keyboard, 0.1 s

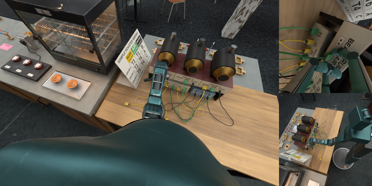R 162 702 542, 30 71 63, 31 -70 64, 41, tips 0 30 106, 24 14 153, -26 15 152. Base. Head 19 60. Camera 852, 0 87 50, 100 0 0

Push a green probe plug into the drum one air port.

> a1 r3 s2 z2 index 2 1 0
